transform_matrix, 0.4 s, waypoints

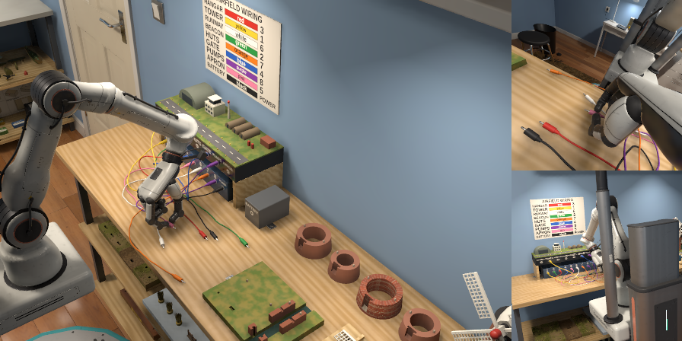R 443 -55 21, 2 -29 -96, -100 -8 0, 0, tips 24 52 155, 26 77 157, 9 62 92, -14 59 82, -31 59 75. Base. Camera -134 -1266 1181, 48 65 -59, 80 -60 0
matrix: 0.073 -0.997 0.018 0.443 -0.955 -0.076 -0.287 -0.055 0.287 0.004 -0.958 0.021; gripper: 0.000; thumb: 0.024 0.052 0.155; index: 0.026 0.077 0.157; middle: 0.009 0.062 0.092; ring: -0.014 0.059 0.082; little: -0.031 0.059 0.075
base: 0.000 0.000 0.000

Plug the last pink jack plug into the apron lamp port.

matrix: 0.328 -0.938 0.113 0.453 -0.896 -0.346 -0.279 -0.055 0.300 -0.010 -0.954 0.040; thumb: 0.025 0.062 0.150; index: 0.028 0.067 0.152; middle: 0.009 0.064 0.089; ring: -0.015 0.061 0.080; little: -0.030 0.059 0.073
